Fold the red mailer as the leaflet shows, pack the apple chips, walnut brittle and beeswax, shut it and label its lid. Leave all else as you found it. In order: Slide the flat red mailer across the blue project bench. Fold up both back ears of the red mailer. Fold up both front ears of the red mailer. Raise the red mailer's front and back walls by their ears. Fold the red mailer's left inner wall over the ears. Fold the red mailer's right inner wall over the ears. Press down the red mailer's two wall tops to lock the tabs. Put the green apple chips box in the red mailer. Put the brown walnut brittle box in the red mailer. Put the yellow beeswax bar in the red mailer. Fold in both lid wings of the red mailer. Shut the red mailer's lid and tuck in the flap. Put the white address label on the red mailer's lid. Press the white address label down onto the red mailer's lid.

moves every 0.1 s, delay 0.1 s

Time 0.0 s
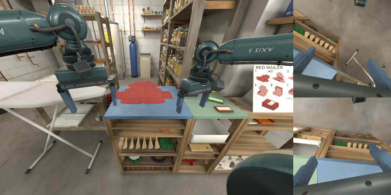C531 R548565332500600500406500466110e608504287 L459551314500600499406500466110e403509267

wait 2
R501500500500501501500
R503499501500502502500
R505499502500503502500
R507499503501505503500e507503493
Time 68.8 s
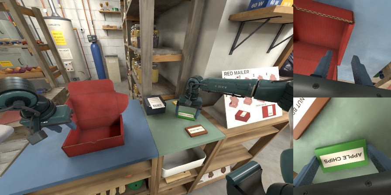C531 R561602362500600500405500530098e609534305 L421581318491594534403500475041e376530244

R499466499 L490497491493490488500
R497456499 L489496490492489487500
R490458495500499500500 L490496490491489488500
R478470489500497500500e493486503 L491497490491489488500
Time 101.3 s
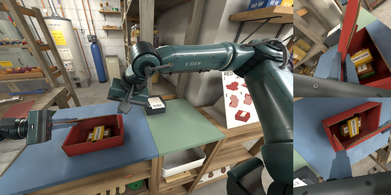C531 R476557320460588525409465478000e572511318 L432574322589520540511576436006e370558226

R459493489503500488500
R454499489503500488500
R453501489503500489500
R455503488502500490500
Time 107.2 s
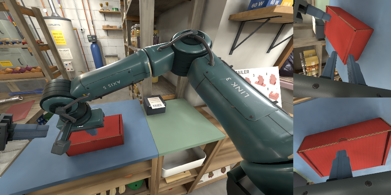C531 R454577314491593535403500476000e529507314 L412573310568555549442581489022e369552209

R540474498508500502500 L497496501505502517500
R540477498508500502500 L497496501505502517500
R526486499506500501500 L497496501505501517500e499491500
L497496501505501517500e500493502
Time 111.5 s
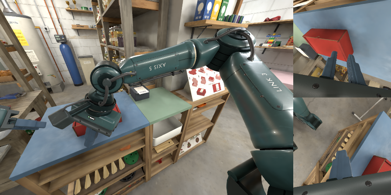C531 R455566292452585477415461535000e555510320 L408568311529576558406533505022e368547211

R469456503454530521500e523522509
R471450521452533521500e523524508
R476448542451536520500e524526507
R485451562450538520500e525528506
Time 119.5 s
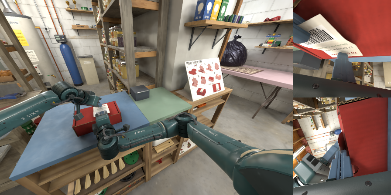C531 R444583347453507588504600494000e542577321 L434585366514575564402500521000e390554266

hold
R500498499500501500514 L500506500
R500495499
R501496498
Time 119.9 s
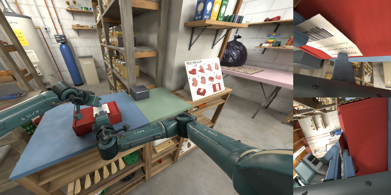C531 R444582347454507589504600494014e541576321 L434585365514575564402499521000e390554266

R503498494
R507499487
R511499480 L500504500
R515499475e505502500 L500497499
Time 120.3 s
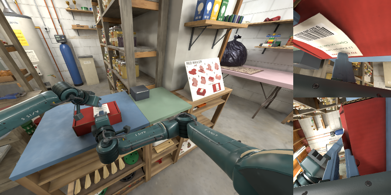C531 R446581342454507588504600494014e542577321 L434585365514575564402499521000e390554266

R518498475499500500500 L502490496
R524494481 L507490487
R531491488498500499500 L510499480
R537489495497500498500 L507510486
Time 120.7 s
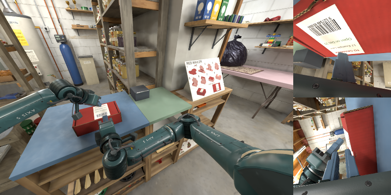C531 R458578332453509588504600492014e549578321 L437583360514576564402500521000e388553264

R538488500497500498500 L502514495
R524493501e522492503 L501510500
R508498501 L500504500
L501497499
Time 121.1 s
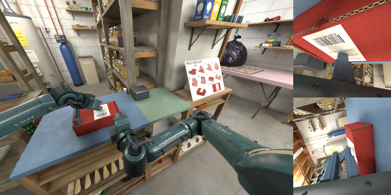C531 R469575332453512588506599489014e558575323 L437586359513575564402499521000e387554263

L503490496
L507491488
L509499481
L507509486
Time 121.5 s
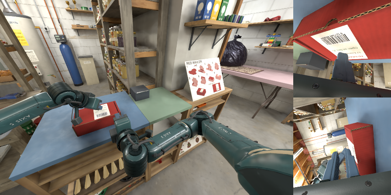C531 R469575332454512588506599489014e558575323 L439583355514576564402500521000e387553262

L503514495
L500510500
L500504500
L500497499
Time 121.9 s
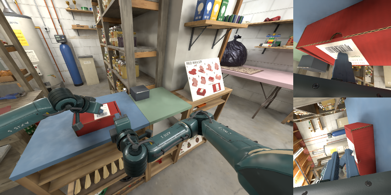C531 R469575332454512588506599489014e558575323 L441586353514575564402499521000e385554261

L502491496
L507491487
L510499480
L507508487
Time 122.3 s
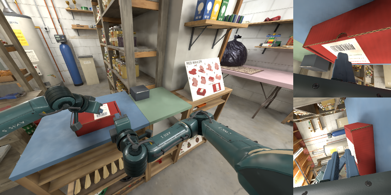C531 R469575332454512588506599489014e558575323 L443583347514576564402500521000e384553259

L503514496
L500511500
L500504499
L500492498
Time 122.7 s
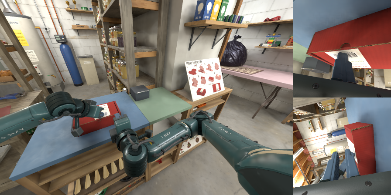C531 R469575332454512588506599489014e558575323 L444586347514575565402500521000e384555259

L501481497
L501481499
R500499500
hold
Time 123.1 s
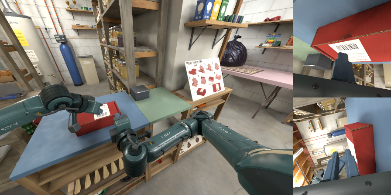C531 R469575332454512588506599489014e558575323 L444580346514576564402500521000e384552259

hold
hold
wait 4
R507495505499500500540 L488493486500500500540
R513491511498500499540 L475487472500500500540
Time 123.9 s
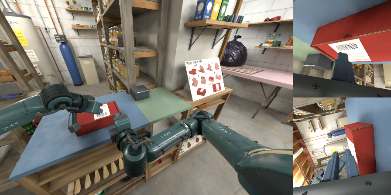C531 R469575332454513588506599489014e558575322 L444580345514576564402500521000e384552259

R515488513497500498540 L469484466500500500540
R516489513497500498540 L470484467500500500540
R516489513498500499537 L471484467500500500540
R516489513498500499500 L471484467500500500540
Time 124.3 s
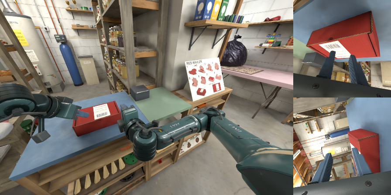C531 R477569339454518587508598485051e569570323 L429572329513576564402499521038e373548239

R516489513497500499500 L470484467500500500532
R514489512498500499500 L472486469
R508493507499500499500 L483492481
R503498502
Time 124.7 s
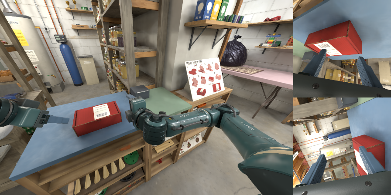C531 R482565343454521586510598482070e576566322 L418566317513575564402499521069e369546225

L500500501
hold
L500500500
hold
R500501501
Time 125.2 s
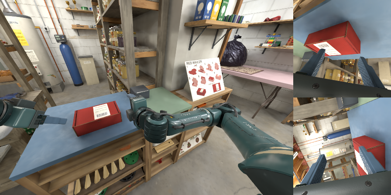C531 R482565343454521586510598482070e577565322 L418566316513576564402500521070e369546223

hold
hold
R500501500
hold
R500500500
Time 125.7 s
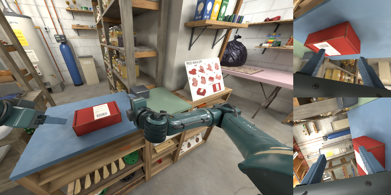C531 R482566343454521586510598481070e577566322 L418566316513576564402499521070e369546223

hold
hold
hold
hold
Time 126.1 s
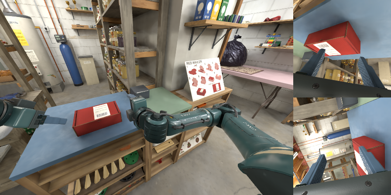C531 R482565343454521586510598481070e577566322 L418566316513576564402499521070e369546223

hold
hold
hold
hold
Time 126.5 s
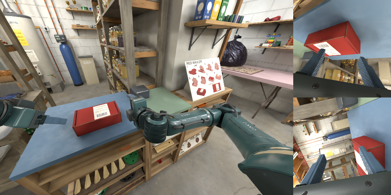C531 R482565343454521586510598481070e577565322 L418566316513576564402499521070e369546223

done
